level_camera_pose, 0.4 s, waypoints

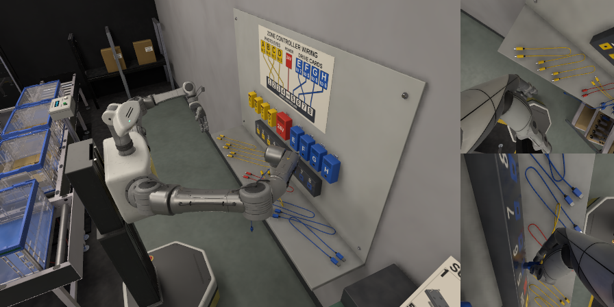R 171 917 1091, 26 35 90, -12 94 -33, 0, tips 17 41 133, 17 65 136, 7 49 68, -11 46 60. L -250 866 1448, 11 38 -92, -24 -89 -40, 104, tips 9 10 133, 25 -112 135, 6 -113 135, -11 -113 131. Base. Camera 1856, -6 60 80, 100 10 0
R543729523526535590488594467000t500500500i500500500m500500500r500500500 L438716612511538408476411460104t500500500i500500500m500500500r500500500 B500500500

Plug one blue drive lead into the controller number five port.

R543729524533529590491596472001t501540477i509454471m500500499
